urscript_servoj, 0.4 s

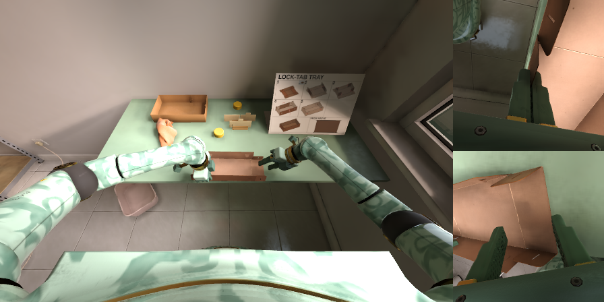R joints 28 36 -37 89 92 -76 -134, 469 -175 810, 14 57 -81, -1 -82 -57, 51. L joints 54 28 -81 95 81 -86 -1, 417 74 799, 2 -18 -98, 100 -2 3, 0. Torso joints 366. Base. Head 0 54. Camera 129 0 1393, 58 0 -81, 0 -100 0
servoj([0.4892, 0.6322, -0.6473, 1.5499, 1.5976, -1.3300, -2.3393]) # right
rq_move(137) # right
servoj([0.9507, 0.4824, -1.4054, 1.6508, 1.4157, -1.5050, -0.0089]) # left
rq_move(255) # left
set_torso([0.366])
set_base([0.000, 0.000, 0.0000])
set_head([0.0005, 0.9484])

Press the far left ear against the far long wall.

servoj([0.3678, 0.6805, -0.5757, 1.6017, 1.7754, -1.2738, -2.4824]) # right
rq_move(111) # right
servoj([0.9495, 0.4830, -1.4047, 1.6503, 1.4150, -1.5023, -0.0113]) # left
set_base([0.000, 0.000, -0.0002])
